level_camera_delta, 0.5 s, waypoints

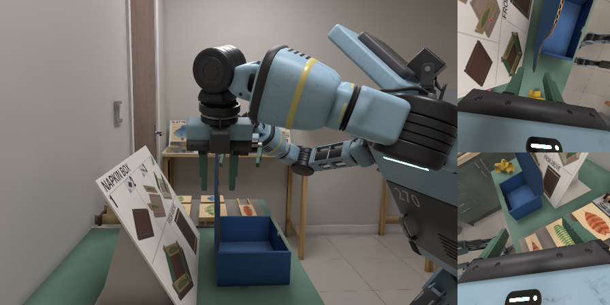R 38 195 1065, -15 58 -80, -97 5 22, 110. L -18 148 598, -2 97 25, 100 0 6, 40. Base. Camera 387, 0 15 99, 100 -1 0

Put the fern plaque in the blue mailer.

R452547479533478500500 L500500500501500500500 B500501500
